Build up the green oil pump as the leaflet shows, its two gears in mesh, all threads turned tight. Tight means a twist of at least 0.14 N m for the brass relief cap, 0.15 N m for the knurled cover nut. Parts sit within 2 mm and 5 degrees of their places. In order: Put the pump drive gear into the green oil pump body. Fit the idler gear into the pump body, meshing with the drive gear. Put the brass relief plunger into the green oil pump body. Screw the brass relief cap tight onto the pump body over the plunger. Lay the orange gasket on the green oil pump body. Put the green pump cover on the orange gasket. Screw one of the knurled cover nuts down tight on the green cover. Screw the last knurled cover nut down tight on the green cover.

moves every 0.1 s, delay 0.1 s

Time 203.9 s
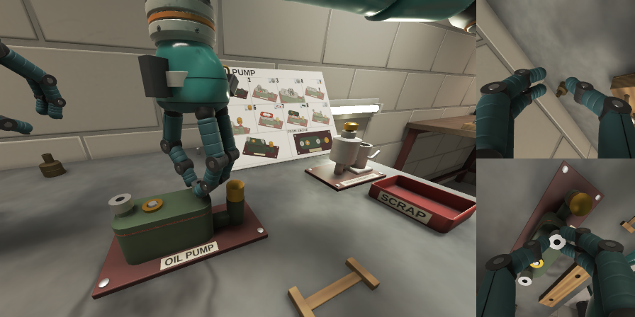C523 R484525295500600500580500440010t500485645i512513646m488513646e559473296 L416507312489583555471550419023t500521645i512480647m488481646e363450235

R502500501499559498500
R502500501500559498500
R502500500500558498500
R502500500500558498500e501507499
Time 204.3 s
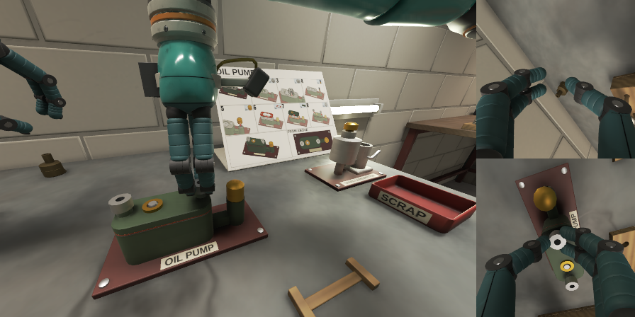C523 R484525295500600500505500400010t500486645i512513646m488513646e559474296 L416507312489583555471550419023t500521645i512480647m488481646e363450235

R502500500500559499500
R502500500500559499500
R502500499500559498500
R501500499499554498500
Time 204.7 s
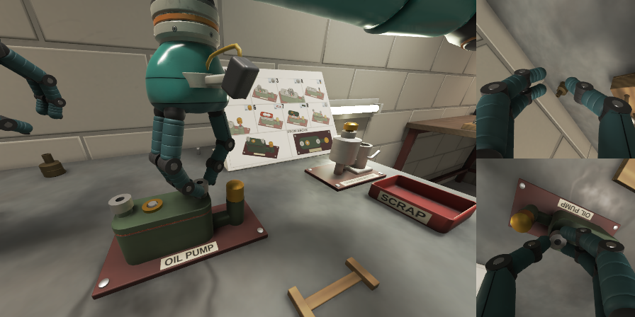C523 R484525295500600500425500434010t500486644i512513647m488513646e560477295 L416507312489583555471550419023t500521645i512480647m488481646e363450235

R501500500499533499500
R501500500500512500500
hold
hold
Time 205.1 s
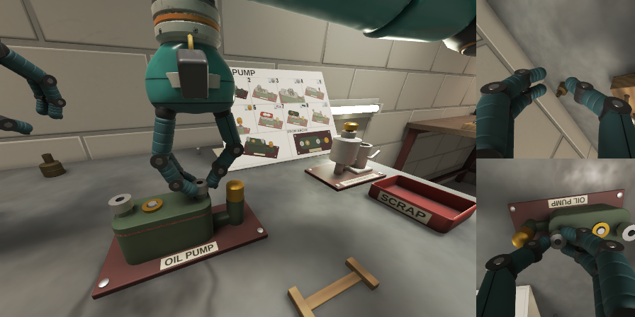C523 R484525295499600500405499469010t500486644i512514647m488513646e559478295 L416507312489583555471550419023t500521645i512480647m488481646e363450235

Rt500510496i500491497m500492497
R501500500500498499500t500503499i500497499m500497499
R501500500500494500500t500499500i500501500m500501500
R500500500500487500500t500498500i500502500m500502500
R500500500500469501500t500497500i500503500m500503500
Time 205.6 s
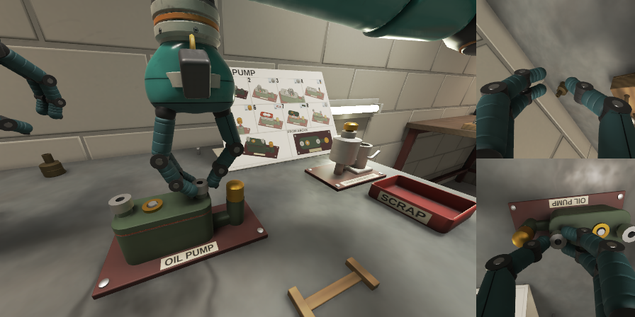C523 R484525295500600500406500465012t500485645i512515647m488514647e560478295 L416507312489583555471550419023t500521645i512480647m488481646e363450235

R500500500500451501500t500497500m500503500
R499500500500443501500i500502500m500503500
R499500500500442502500t500499500
R499500500500441502500
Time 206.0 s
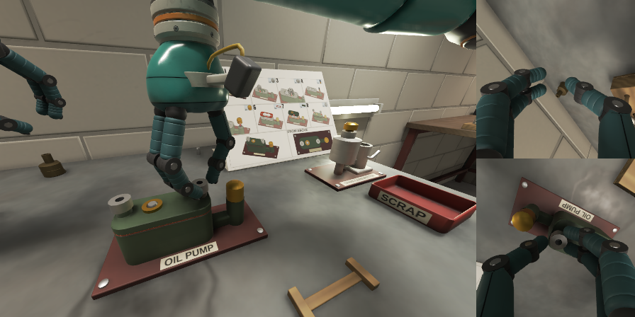C523 R484525295500600500445500416019t500482645i512518647m488518647e559477295 L416507312489583555471550419023t500521645i512480647m488481646e363450235

R499500500501441502500t500499500i500501500m500501500
R499500500501441502500
R499499500500441502500t500498501m500501500
R499499500500440501500
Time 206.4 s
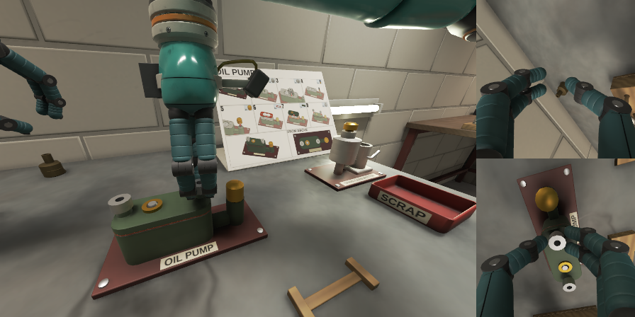C523 R484525295500600500530500405021t500481645i512519647m488519647e559475296 L416507312489583555471550419023t500521645i512480647m488481646e363450235

R499500499501441501500
R499500499500441502500
R500500499500441502500
R500500499500442502500
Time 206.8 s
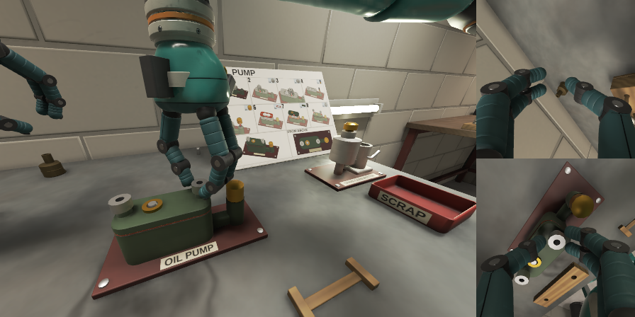C523 R483525295500600500594500465023t500479646i512519647m488519647e559473296 L416507312489583555471550419023t500521645i512480647m488481646e363450235

R500500499500441502500
R500500499500441502500
R501500499501441501500
R501500499501441501500
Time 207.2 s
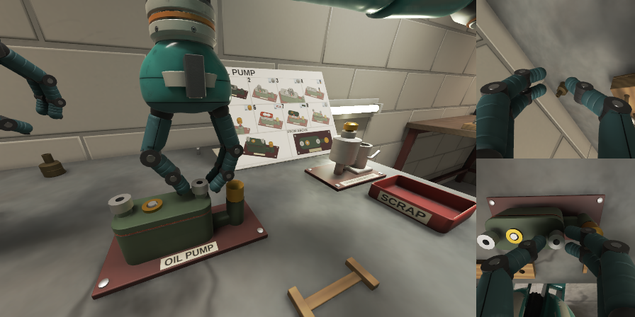C523 R484525294500600500587500550023t500479646i512519647m488519647e559472296 L416507312489583555471550419023t500521645i512480647m488481646e363450235

R501500500500441502500
R501500500500441502500
R501500500500441502500
R500500500500441501500
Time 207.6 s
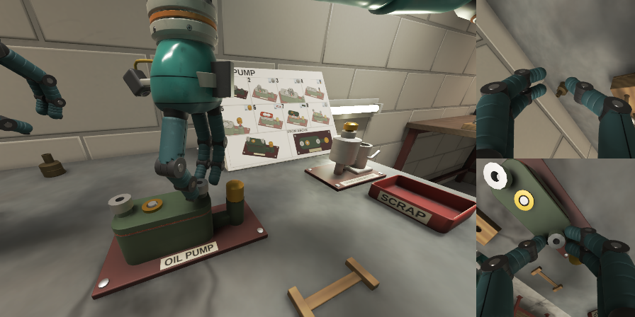C523 R484525294500600500515500599023t500479646i512519647m488519647e560471296 L416507312489583555471550419023t500521645i512480647m488481646e363450235

R500500500500441501500
R501500500500441502500
R501500501500442502500
R501500501500441502500
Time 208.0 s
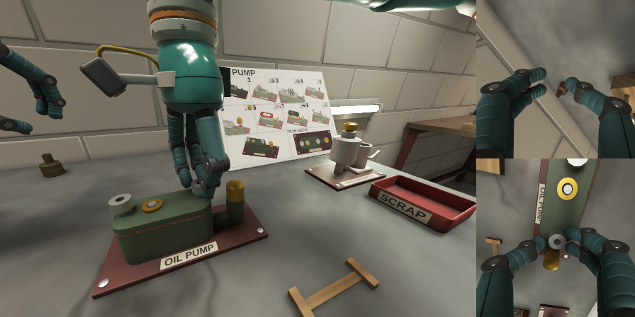C523 R484525294500600500433500574023t500479646i512519647m488519647e560471296 L416507312489583555471550419023t500521645i512480647m488481646e363450235

R500500501501445501500
R500500501501466501500
R500500500500488500500
hold
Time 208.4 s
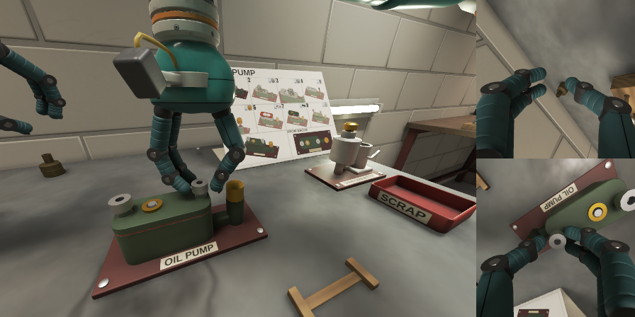C523 R484525294500600500400500510023t500479646i512519647m488519647e560470296 L416507312489583555471550419023t500521645i512480647m488481646e363450235

R500500500500500500500
Rt500505500i500495500m500496500
Rt500506500i500494500m500495500
Rt500506500i500494500m500495500
